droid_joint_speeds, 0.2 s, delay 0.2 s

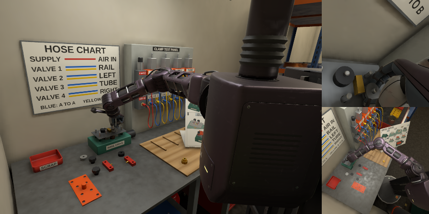R joints 93 65 -120 74 61 -73 111, 475 -530 92, 0 0 -100, 0 -100 0, 25, tips 12 20 104, 20 57 106, 5 58 105, -8 34 53, -18 33 48. Torso joints 727. Base. Camera 203 325 497, 4 -95 -30, -100 -5 4

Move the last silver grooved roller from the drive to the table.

[0.14, 0.06, 0.06, 0.08, 0.00, -0.17, -0.09, 0.88, 0.000, 0.000, 0.000, 0.000, 0.000, 0.000, 0.000, 0.000, 0.000, 0.000, 0.000, 0.000, 0.000, 0.000, 0.000, 0.000, 0.000, 0.000, 0.00]
